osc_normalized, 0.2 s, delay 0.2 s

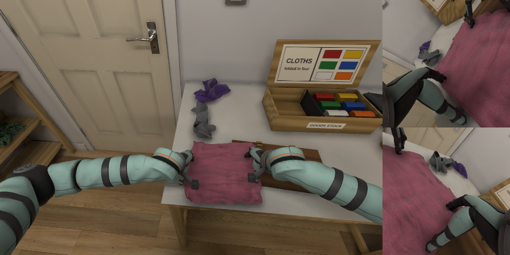R 495 -166 18, 1 0 -100, 98 18 1, 81, tips 13 -9 104, 18 88 105, 3 89 105. L 469 58 12, 0 0 -100, -97 24 0, 81, tips 12 9 103, 18 -88 105, 3 -89 105. Base. Head 5 38. Camera 157 7 564, 68 7 -73, 9 -100 -1

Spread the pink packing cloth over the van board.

[0.005, -0.002, 0.055, 0.000, 0.000, 0.000, -1.00, 0.000, 0.000, 0.000, 0.000, 0.000, 0.000, 0.011, 0.008, -0.002, 0.000, -0.006, 0.056, 0.000, 0.000, 0.000, -1.00, 0.000, 0.000, 0.000, 0.000, 0.000, 0.000, 0.003, -0.017, -0.002, 0.000, 0.000, 0.000, 0.000, 0.000]
